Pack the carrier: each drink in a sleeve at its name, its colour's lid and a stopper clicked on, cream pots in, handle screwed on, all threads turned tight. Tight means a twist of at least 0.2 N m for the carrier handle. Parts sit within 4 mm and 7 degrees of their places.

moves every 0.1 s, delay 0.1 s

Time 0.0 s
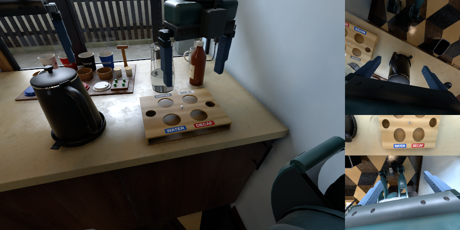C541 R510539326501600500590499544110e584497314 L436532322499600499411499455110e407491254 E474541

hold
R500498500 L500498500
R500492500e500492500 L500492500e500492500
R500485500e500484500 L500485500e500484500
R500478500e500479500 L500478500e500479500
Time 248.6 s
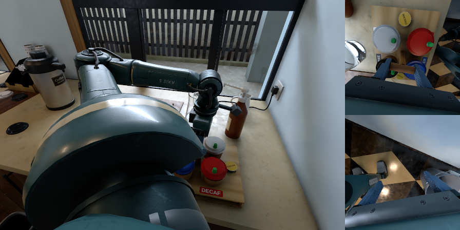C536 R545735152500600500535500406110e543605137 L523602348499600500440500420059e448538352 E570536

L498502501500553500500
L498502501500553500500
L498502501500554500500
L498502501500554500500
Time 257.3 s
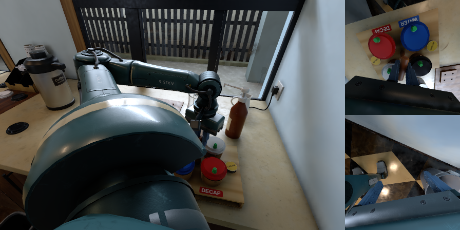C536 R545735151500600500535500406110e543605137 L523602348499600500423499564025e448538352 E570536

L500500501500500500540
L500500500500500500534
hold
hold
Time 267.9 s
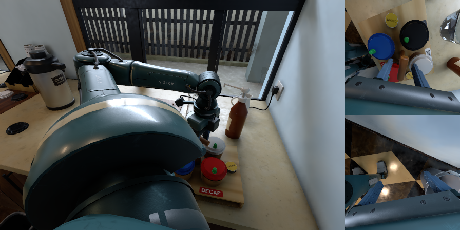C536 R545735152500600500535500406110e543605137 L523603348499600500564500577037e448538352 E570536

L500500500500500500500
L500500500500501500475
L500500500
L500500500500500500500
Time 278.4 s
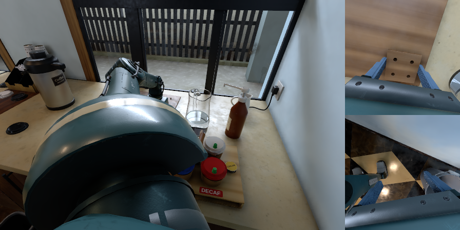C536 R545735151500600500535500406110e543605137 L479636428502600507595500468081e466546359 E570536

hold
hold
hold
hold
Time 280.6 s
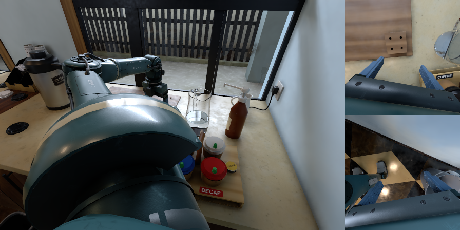C536 R545735151500600500535500406110e543605137 L480606412502600504579501439096e438540345 E570536

L501468463497516502500e481498485
L501471466497514502500e485501487
L501479475497509501500e490499490
L501487483498505501500
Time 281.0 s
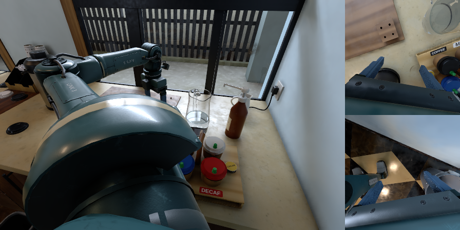C536 R545735152500600500535500406110e543605137 L480592396500600501564501423096e431540339 E570536

L501494492
L501498497
hold
hold
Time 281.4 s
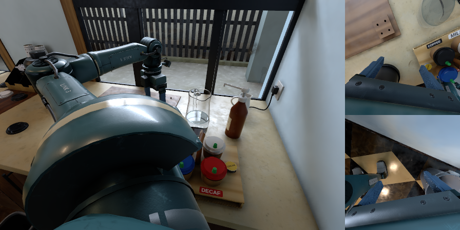C536 R545735151500600500535500406110e543605137 L481590394499600500563501422096e430539339 E570536

hold
hold
hold
hold
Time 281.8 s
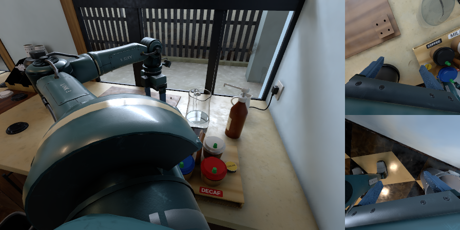C536 R545735151500600500535500406110e543605137 L481591394499600500563501422096e430539339 E570536

hold
hold
hold
hold
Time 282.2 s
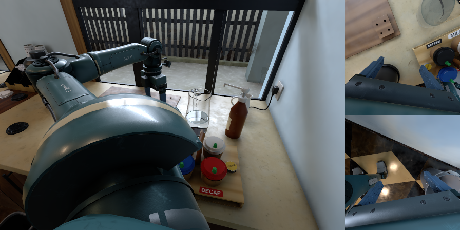C536 R545735151500600500535500406110e543605137 L481591394499600500563501422096e430539339 E570536

done
